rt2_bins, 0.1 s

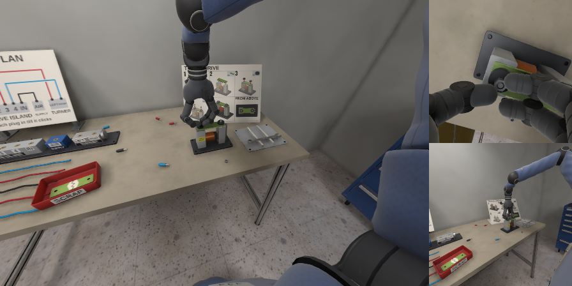R 623 -90 121, 1 0 -100, 32 -95 0, 4, tips 0 -15 159, 15 13 161, -15 9 159. Base. Head -14 40. Camera 137 -24 433, 74 -18 -64, -24 -97 0

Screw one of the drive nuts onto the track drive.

0 128 130 128 128 128 91 255 128 129 128 128 128 128 128 128 128 128 128 128 128 128
